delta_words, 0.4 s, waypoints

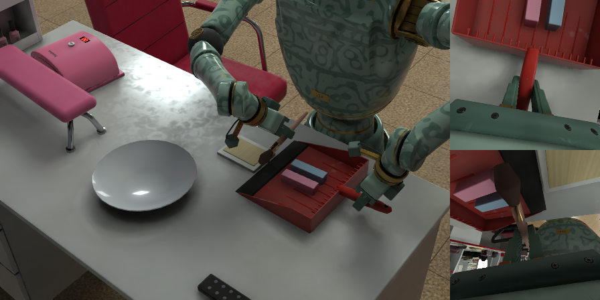R 110 959 1185, 59 73 33, -64 18 75, 13. L 268 1018 1005, -29 93 24, 65 0 76, 22. Camera 1849, -3 65 76, 100 4 0

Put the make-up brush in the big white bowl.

R left 87 up 7 near 17 tipnear 5 cw 14 tipleft 5 close 13 L right 5 up 13 near 3 tipaway 0 open 27
